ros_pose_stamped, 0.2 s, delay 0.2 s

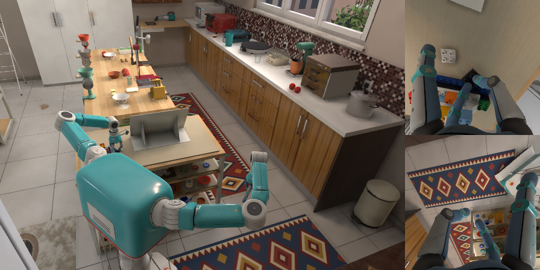R 480 -393 200, 1 1 -100, -7 100 1, 17, tips 0 -16 123, 95 0 110, 0 15 123, -96 0 108. L 338 556 69, 0 1 -100, 52 -85 -1, 7, tips 0 10 123, 83 0 119, 0 -11 124, -82 0 118. Base. Camera -467 -779 1202, 66 50 -56, 63 -78 4
right_pose: {position: {x: 0.4803, y: -0.3933, z: 0.2004}, orientation: {x: -0.034, y: 0.999, z: 0.003, w: 0.004}}
right_gripper: {position: 0.0175}
right_thumb: {thumb_x: 0.0000, thumb_y: -0.0155, thumb_z: 0.1234}
right_index: {index_x: 0.0948, index_y: 0.0000, index_z: 0.1099}
right_middle: {middle_x: 0.0000, middle_y: 0.0154, middle_z: 0.1233}
right_ring: {ring_x: -0.0960, ring_y: 0.0000, ring_z: 0.1083}
left_pose: {position: {x: 0.3381, y: 0.5558, z: 0.0689}, orientation: {x: -0.963, y: -0.271, z: -0.003, w: 0.005}}
left_gripper: {position: 0.0072}
left_thumb: {thumb_x: 0.0000, thumb_y: 0.0096, thumb_z: 0.1234}
left_index: {index_x: 0.0826, index_y: 0.0000, index_z: 0.1186}
left_middle: {middle_x: 0.0000, middle_y: -0.0109, middle_z: 0.1237}
left_ring: {ring_x: -0.0819, ring_y: 0.0000, ring_z: 0.1185}
base: {forward: 0.0000, left: 0.0000, turn_left: 0.000}

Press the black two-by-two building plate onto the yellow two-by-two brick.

right_pose: {position: {x: 0.4802, y: -0.3933, z: 0.2005}, orientation: {x: -0.034, y: 0.999, z: 0.003, w: 0.005}}
right_thumb: {thumb_x: 0.0000, thumb_y: -0.0161, thumb_z: 0.1228}
right_index: {index_x: 0.0971, index_y: 0.0000, index_z: 0.1076}
right_middle: {middle_x: 0.0000, middle_y: 0.0157, middle_z: 0.1227}
right_ring: {ring_x: -0.0958, ring_y: 0.0000, ring_z: 0.1086}
left_pose: {position: {x: 0.3077, y: 0.6005, z: 0.1309}, orientation: {x: -0.913, y: -0.408, z: -0.004, w: 0.004}}
left_gripper: {position: 0.0000}
left_thumb: {thumb_x: 0.0000, thumb_y: 0.0047, thumb_z: 0.1204}
left_index: {index_x: 0.0856, index_y: 0.0000, index_z: 0.1166}
left_middle: {middle_x: 0.0000, middle_y: -0.0029, middle_z: 0.1196}
left_ring: {ring_x: -0.0842, ring_y: 0.0000, ring_z: 0.1173}
base: {forward: -0.0001, left: 0.0000, turn_left: 0.000}
